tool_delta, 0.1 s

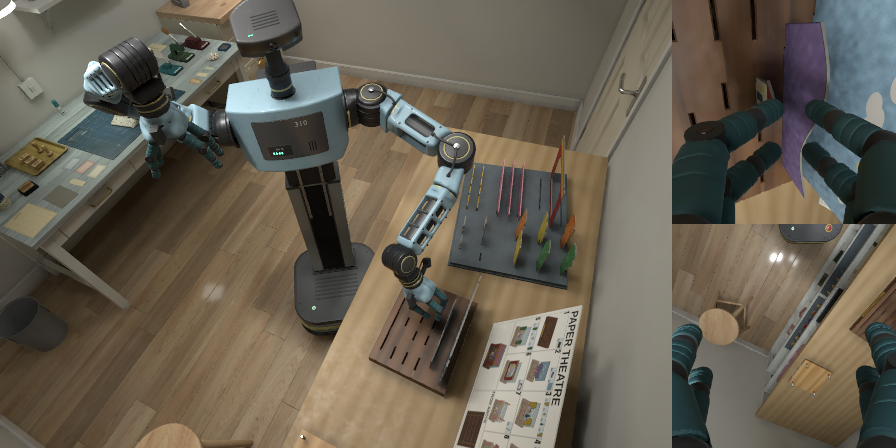R -383 533 601, 0 100 0, 100 0 8, 112, tips 19 -66 131, 19 66 131, -19 66 131, -19 -66 131. L 134 1040 468, 39 90 -22, 79 -45 -42, 14, tips 19 23 131, 19 -8 131, -19 -10 131, -19 22 131. Base. Camera 1162, -10 79 60, 99 13 0

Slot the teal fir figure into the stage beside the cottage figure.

R500500500500500500500i500500500m500500500 L557514474501501497499t500500500i500501499m500500500r500500500 B500500500
